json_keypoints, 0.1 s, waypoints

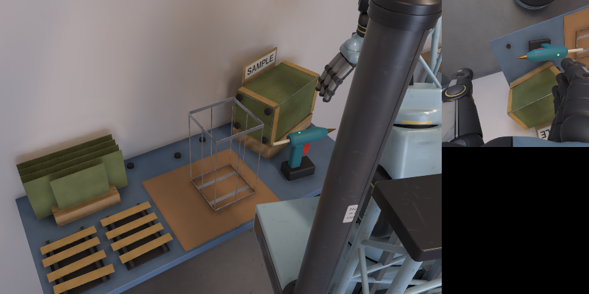R 586 -178 334, 0 0 -100, 0 100 0, 152, tips 0 -92 176, 30 90 178, 0 90 178, -30 90 178. Base. Camera -361 426 986, 74 -16 -65, -19 -98 3
{"arm": {"points": [586.2, -177.9, 453.6, 586.0, -263.7, 333.4, 586.0, -91.4, 333.9], "thumb": [0.0, -92.4, 176.0], "index": [30.3, 90.2, 178.2], "middle": [0.0, 90.2, 178.2], "ring": [-30.3, 90.2, 178.2]}, "base": [0.0, 0.0, 0.000]}

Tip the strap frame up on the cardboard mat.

{"arm": {"points": [583.5, -176.9, 454.9, 583.5, -263.1, 334.9, 583.5, -90.8, 335.0], "thumb": [0.0, -92.3, 176.1], "index": [30.3, 90.1, 178.2], "middle": [0.0, 90.1, 178.2], "ring": [-30.3, 90.1, 178.2]}, "base": [-52.4, 0.0, 0.000]}
